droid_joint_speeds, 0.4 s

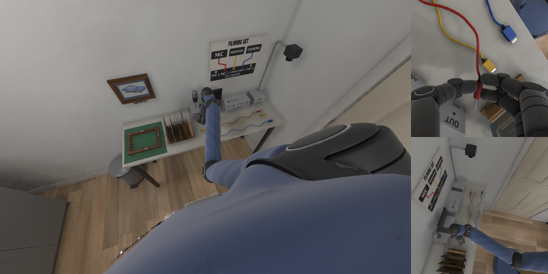R joints 22 -6 30 89 -28 -114 -120, 748 -373 67, -6 13 -99, -50 86 14, 4, tips 0 -15 159, 15 11 160, -15 12 161. Torso joints 929. Base. Camera 118 -39 931, 48 -26 -84, -48 -87 0

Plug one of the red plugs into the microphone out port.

[-0.03, -0.03, -0.03, 0.00, 0.36, 0.16, 0.64, 1.00, 0.000, 0.000, 0.000, 0.000, 0.000, 0.000, 0.000, 0.000, 0.000, 0.000, 0.000, 0.000, 0.000]
